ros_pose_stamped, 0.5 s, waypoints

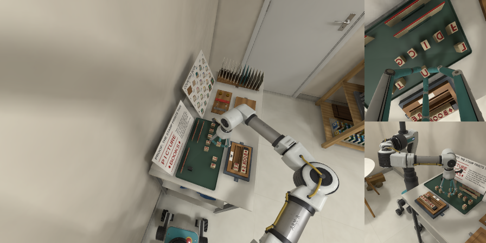R 637 -128 55, 6 -1 -100, 36 -93 3, 23, tips 0 -19 200, 13 7 198, -16 11 200. Camera 189 8 935, 53 11 -84, 20 -98 0
pose: {position: {x: 0.6375, y: -0.1281, z: 0.0548}, orientation: {x: 0.983, y: 0.181, z: 0.030, w: 0.010}}
gripper: {position: 0.0231}
thumb: {thumb_x: 0.0000, thumb_y: -0.0193, thumb_z: 0.1997}
index: {index_x: 0.0126, index_y: 0.0072, index_z: 0.1983}
middle: {middle_x: -0.0164, middle_y: 0.0113, middle_z: 0.2000}

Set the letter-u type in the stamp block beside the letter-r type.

pose: {position: {x: 0.5933, y: -0.1883, z: 0.0912}, orientation: {x: 0.983, y: 0.180, z: 0.040, w: -0.013}}
gripper: {position: 0.0082}
thumb: {thumb_x: 0.0000, thumb_y: -0.0145, thumb_z: 0.1988}
index: {index_x: 0.0117, index_y: 0.0064, index_z: 0.1980}
middle: {middle_x: -0.0125, middle_y: 0.0032, middle_z: 0.1980}
